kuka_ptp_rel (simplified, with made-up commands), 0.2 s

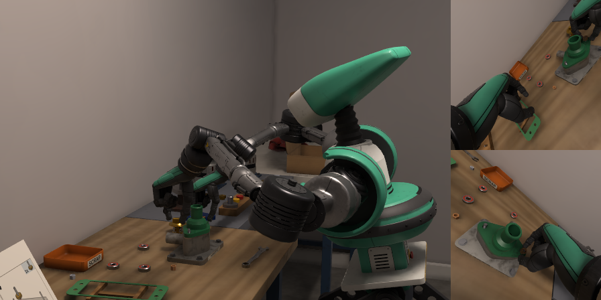R joints 119 42 -99 124 -116 78 -96, 485 -51 89, -2 2 -100, 100 5 -2, 8, tips 16 30 124, 15 63 125, 6 43 72, -10 40 66, -22 39 59. L joints 139 82 -105 132 87 -70 33, 454 225 166, 1 0 -100, -94 34 -1, 15, tips 15 -26 125, 15 -68 126, 6 -43 74, -10 -40 66, -22 -39 60. Torso joints 163. Base. Camera -102 1554 575, 31 -94 -17, -95 -31 1

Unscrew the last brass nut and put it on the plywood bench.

R: PTP_REL {A1 -0.28, A2 -9.06, A3 0.52, A4 -6.00, A5 4.02, A6 14.93, A7 22.15}
R: GRIP(8.2)
L: PTP_REL {A1 0.00, A2 -0.06, A3 0.00, A4 -0.03, A5 0.00, A6 0.00, A7 0.02}
L: GRIP(14.5)
